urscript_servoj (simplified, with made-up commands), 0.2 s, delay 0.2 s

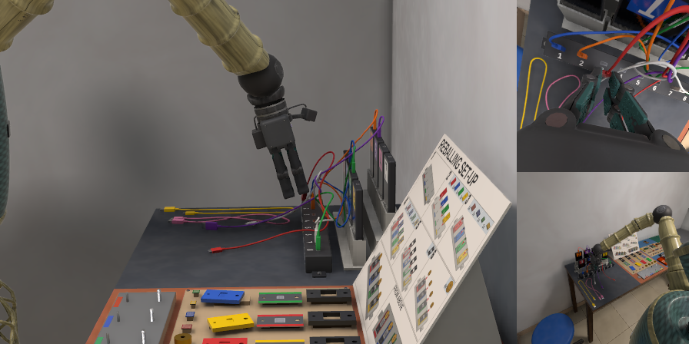R joints 137 38 25 112 -79 -45 68, 746 -300 95, 26 -6 -96, -23 -97 0, 15. Torso joints 564. Base. Camera 283 -1889 521, 23 94 -23, 97 -24 -3
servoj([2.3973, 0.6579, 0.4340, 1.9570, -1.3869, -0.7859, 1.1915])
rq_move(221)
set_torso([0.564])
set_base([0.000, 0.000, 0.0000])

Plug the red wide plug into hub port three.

servoj([2.3847, 0.5925, 0.3788, 1.9758, -1.5841, -0.6866, 1.4410])
rq_move(255)
set_base([0.000, 0.000, -0.0002])
